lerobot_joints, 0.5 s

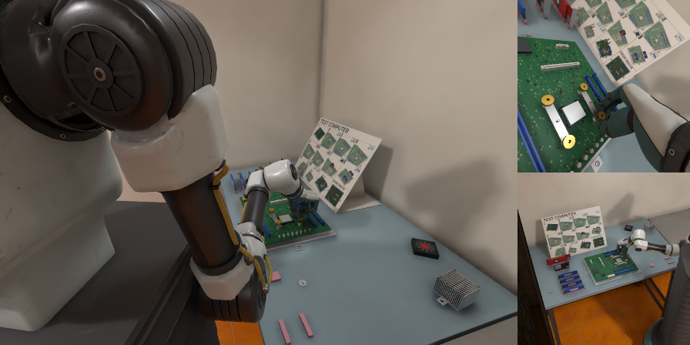R joints 5 5 97 -17 -71 38, 467 -320 57, 3 0 -100, 81 -59 2, 8, tips 15 36 124, 23 60 125, 6 59 124, -10 41 57, -21 41 52. Torso joints 424. Base. Camera -192 -312 510, 90 16 -41, 15 -99 -6
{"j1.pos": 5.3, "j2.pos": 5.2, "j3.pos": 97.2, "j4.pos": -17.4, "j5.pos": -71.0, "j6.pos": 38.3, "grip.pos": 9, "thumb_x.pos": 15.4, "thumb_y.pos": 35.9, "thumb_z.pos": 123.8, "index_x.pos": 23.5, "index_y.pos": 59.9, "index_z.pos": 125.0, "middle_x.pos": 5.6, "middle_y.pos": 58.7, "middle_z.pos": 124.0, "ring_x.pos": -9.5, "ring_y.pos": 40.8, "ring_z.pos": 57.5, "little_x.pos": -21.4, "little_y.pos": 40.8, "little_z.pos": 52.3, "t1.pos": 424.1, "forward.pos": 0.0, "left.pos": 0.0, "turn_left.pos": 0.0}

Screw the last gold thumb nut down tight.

{"j1.pos": 23.5, "j2.pos": -2.8, "j3.pos": 69.7, "j4.pos": -41.4, "j5.pos": -99.0, "j6.pos": 96.6, "grip.pos": 0, "thumb_x.pos": 17.1, "thumb_y.pos": 49.1, "thumb_z.pos": 120.2, "index_x.pos": 22.6, "index_y.pos": 52.5, "index_z.pos": 123.0, "middle_x.pos": 5.6, "middle_y.pos": 54.5, "middle_z.pos": 123.2, "ring_x.pos": -10.5, "ring_y.pos": 41.7, "ring_z.pos": 56.7, "little_x.pos": -21.4, "little_y.pos": 41.7, "little_z.pos": 50.5, "t1.pos": 424.2, "forward.pos": 0.0, "left.pos": 0.0, "turn_left.pos": 0.0}
